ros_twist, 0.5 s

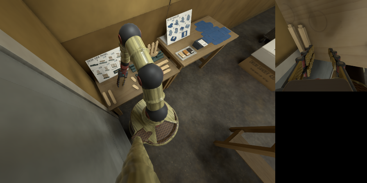R 510 -1 120, -16 48 -86, -31 -85 -42, 43. Base. Camera 24 152 1041, 30 -25 -92, -63 -77 0

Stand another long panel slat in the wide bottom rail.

twist: {linear: {x: -0.033, y: 0.244, z: -0.045}, angular: {x: -0.64, y: 0.33, z: 0.40}}
gripper: {position: 0.043}
cmd_vel: {linear: {x: 0.000, y: 0.000}, angular: {z: 0.000}}
